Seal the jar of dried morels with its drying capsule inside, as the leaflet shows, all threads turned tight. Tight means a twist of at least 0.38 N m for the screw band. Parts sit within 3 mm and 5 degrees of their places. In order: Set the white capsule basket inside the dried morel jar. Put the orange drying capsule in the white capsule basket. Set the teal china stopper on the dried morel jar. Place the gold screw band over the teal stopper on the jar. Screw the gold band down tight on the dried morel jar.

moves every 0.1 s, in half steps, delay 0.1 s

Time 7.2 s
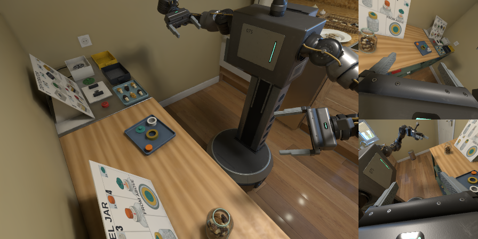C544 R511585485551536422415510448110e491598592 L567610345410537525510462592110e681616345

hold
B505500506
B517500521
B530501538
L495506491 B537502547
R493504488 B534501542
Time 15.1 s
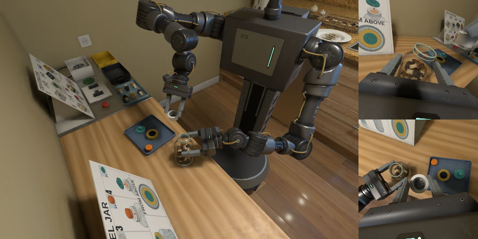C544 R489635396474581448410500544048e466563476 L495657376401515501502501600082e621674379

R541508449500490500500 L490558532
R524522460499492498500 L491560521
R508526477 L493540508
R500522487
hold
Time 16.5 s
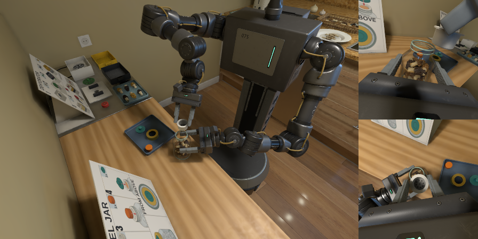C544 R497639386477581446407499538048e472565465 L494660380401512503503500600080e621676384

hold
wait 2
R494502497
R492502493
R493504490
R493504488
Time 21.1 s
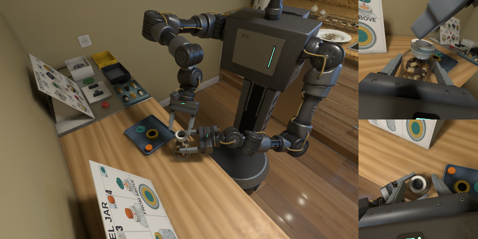C544 R493641379477581446408499538068e472569463 L494660380401512503503500600080e621676385

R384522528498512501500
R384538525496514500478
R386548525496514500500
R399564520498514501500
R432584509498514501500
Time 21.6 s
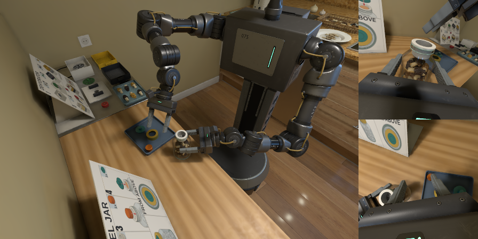C544 R468645386472580447412500547057e463574477 L494660380401512503503500600080e621676385

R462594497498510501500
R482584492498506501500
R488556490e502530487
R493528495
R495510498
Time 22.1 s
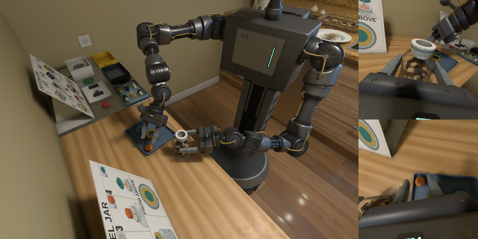C544 R458663386467579448415500553046e461587477 L494660380401512503503500600080e621676385

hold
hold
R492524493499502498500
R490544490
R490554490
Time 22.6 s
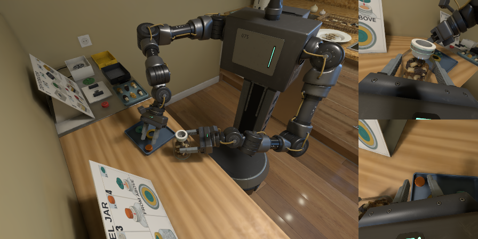C544 R458665386467579448416500554046e461587477 L494660380401512503503500600080e621676385

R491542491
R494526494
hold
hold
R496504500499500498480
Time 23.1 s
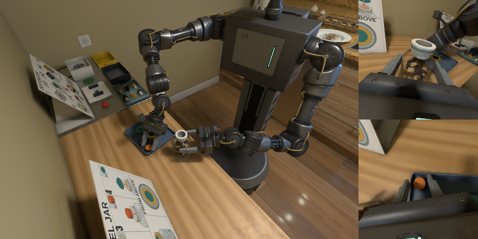C544 R457673384467579448416500554046e462593475 L494660380401512503503500600080e621676385

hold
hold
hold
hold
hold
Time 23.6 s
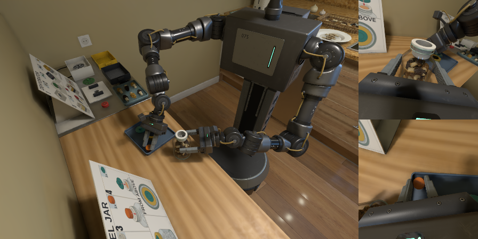C544 R457673384467579448416501554031e462593475 L494660380401512503503500600080e621676385

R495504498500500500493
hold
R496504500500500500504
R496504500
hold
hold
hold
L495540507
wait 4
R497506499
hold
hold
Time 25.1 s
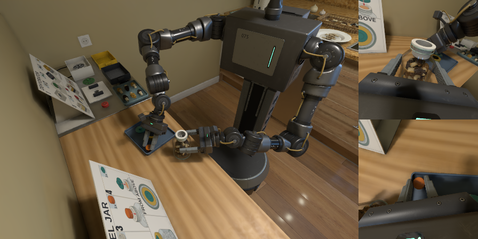C544 R457673384467578448416500554031e462593475 L494660380401512503503500600080e621676385

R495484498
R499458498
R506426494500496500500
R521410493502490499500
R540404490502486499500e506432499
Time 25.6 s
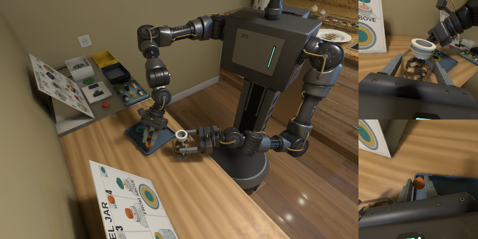C544 R459663384468578447415500553031e462589476 L494660380401512503503500600080e621676385

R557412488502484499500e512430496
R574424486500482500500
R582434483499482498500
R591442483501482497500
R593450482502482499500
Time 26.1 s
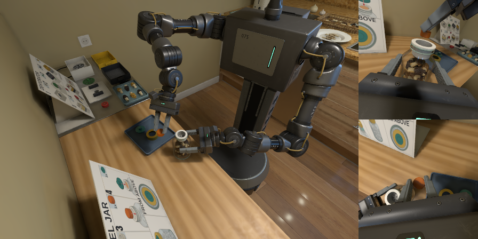C544 R476642381476578443408501540031e464573474 L494660380401512503503500600080e621676385

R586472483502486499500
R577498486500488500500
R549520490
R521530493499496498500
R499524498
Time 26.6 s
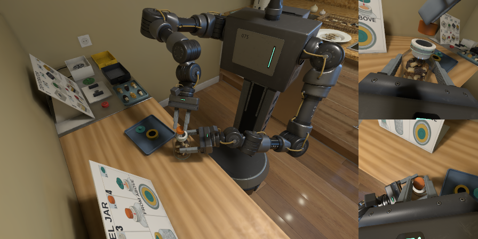C544 R495639378481579441405500531031e470568466 L494660380401512503503500600080e621676385

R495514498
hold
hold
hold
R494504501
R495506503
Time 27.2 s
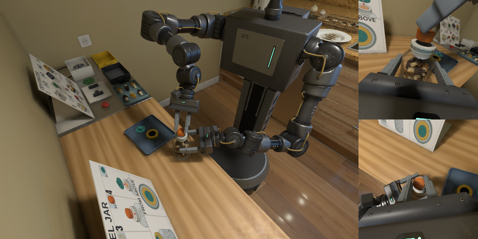C544 R495641378482579441405501531031e470570465 L494660380401512503503500600080e621676384

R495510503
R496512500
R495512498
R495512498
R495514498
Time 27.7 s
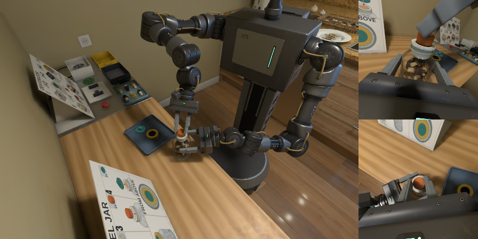C544 R495642379482579441405501531031e470571465 L494660380401512503503500600080e621676384

R496514500
R496514500
R496514500
R495512498
hold
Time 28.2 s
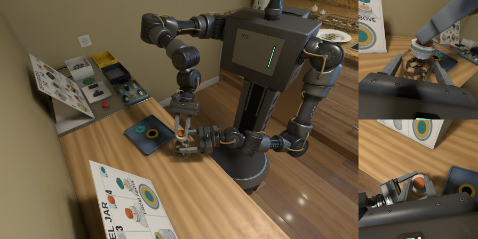C544 R495645379482579441405501531031e470573465 L494660380401512503503500600080e621676384

hold
hold
R495502498502500499515
hold
hold
hold
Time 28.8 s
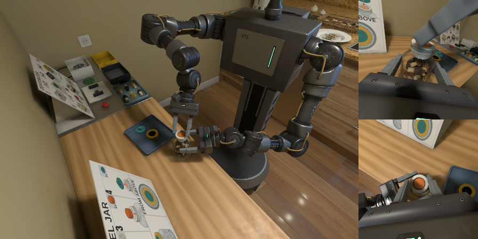C544 R495645379482579441405501531046e470573465 L494660380401512503503500600080e621676385

hold
hold
R493494504
R490474510e497474515
R471466527500504500500e488466533
R446472547500510500500e478470552
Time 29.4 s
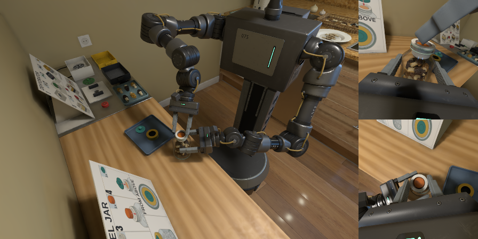C544 R495643379482579441405501531046e469572466 L494660380401512503503500600080e621676385

R422494562502516499500
R409514567502522499500
R408532565504526498492
R408538565504528498500
R408538565504528498500
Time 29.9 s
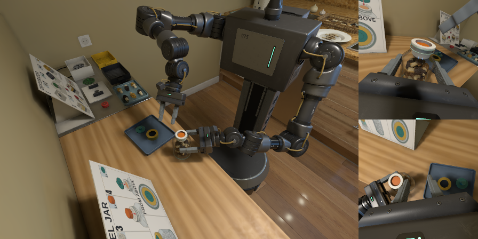C544 R478642393474579445410501544046e463570480 L494660380401512503503500600080e621676384

R407538568502530499500
R408540565502530499500e482518551
R410542564502530499500
R413550558502528499500
R422562549502524499500
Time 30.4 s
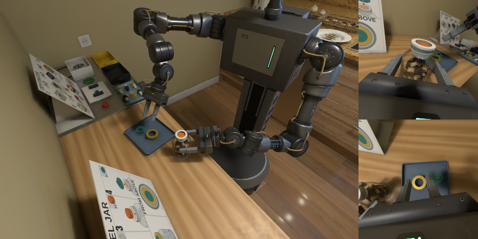C544 R457650410462581454423501564038e457575493 L494660380401512503503500600080e621676384

R438568533503516501500
R458562515503510501500
R479542502
R490524498
hold
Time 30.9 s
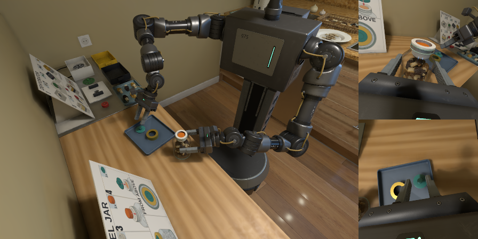C544 R445664417457581461432499574038e455584498 L494660380401512503503500600080e621676384

hold
hold
R494518497499500498500
R492530493
R490542494
R489540492
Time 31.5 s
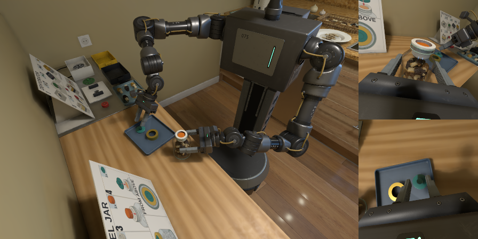C544 R444667416457581461432500574038e455587498 L494660380401512503503500600080e621676384

R490536494e500514491
R493526495
R495516496
hold
hold
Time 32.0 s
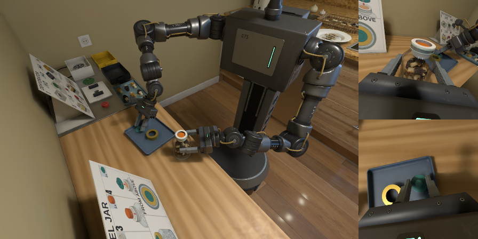C544 R443673415457581461433500574038e455590496 L494660380401512503503500600080e621676384

R495504498499500498471
hold
hold
hold
hold
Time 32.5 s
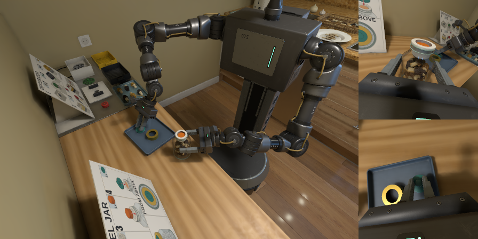C544 R443673415457581460432501574017e455590497 L494660380401512503503500600080e621676384

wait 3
R497482499
R500456496
R510426488500494500500
R521414480500488500500
R538412466500482500500
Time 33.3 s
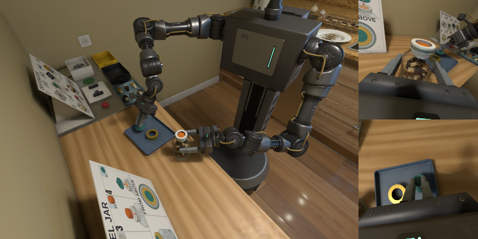C544 R444666415458581460432501573016e455586497 L494660380401512503503500600080e621676384

R553424456502480499500
R569438443502476499500e518450454
R578452438502476499500e521458446
R583462435500474500500e524466442
R585464434499474498500e524472444
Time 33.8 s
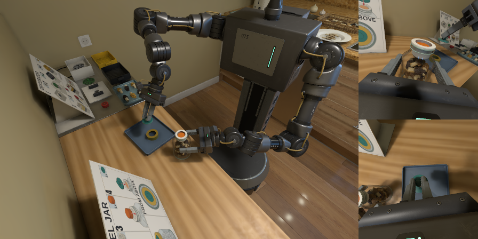C544 R459647404465581453420500560016e458573490 L494660381401512503503500600080e621676385

R585466434499474498500e528474442
R583464435499474498500e531474443
R583468435500476500500
R583474435500478500500
R576494439499482498500
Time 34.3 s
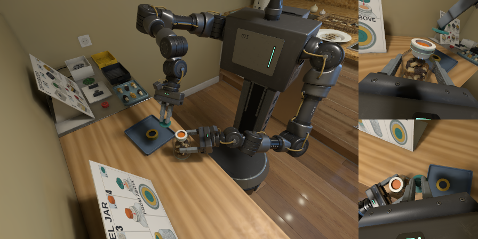C544 R481638389476581447409500541016e466567475 L494660381401512503503500600080e621676385

R566516449501484497500
R539532468
R516534483500494500500
R500524496
hold
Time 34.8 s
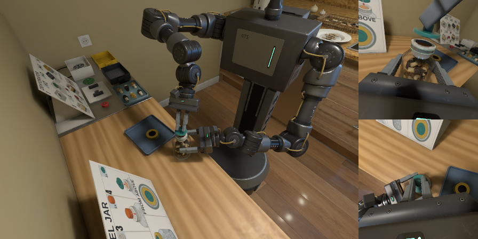C544 R495640378482581445405500531016e472569464 L494660381401512503503500600080e621676385

hold
R495504498
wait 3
R495506498
R496508500
R496512500
